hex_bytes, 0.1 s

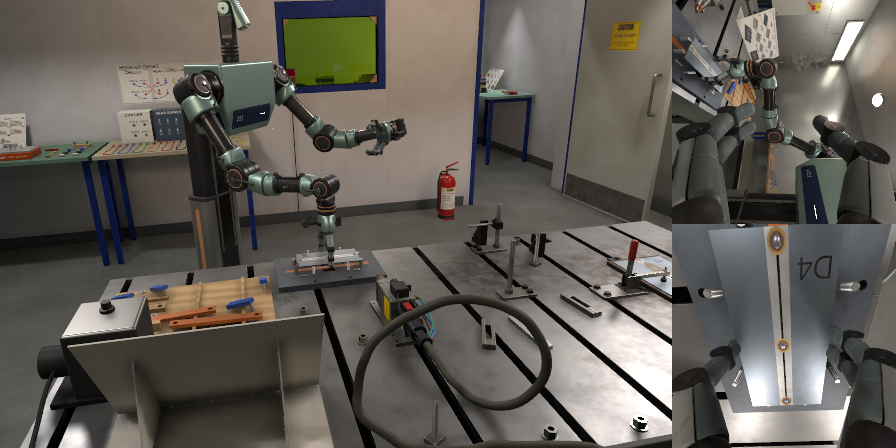R -50 648 1487, -1 100 0, -19 0 98, 94, tips 0 -57 146, 12 54 147, -12 54 147. L 113 338 1822, -52 4 -85, -8 -100 0, 64, tips 0 41 146, 12 -40 147, -12 -40 147. Base. Camera 707, -1 34 94, 100 4 0

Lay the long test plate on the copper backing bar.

7FC80B80D8008008005FD8008008008008008008008008008008008008008008007E5800800800800800800800800800800800800
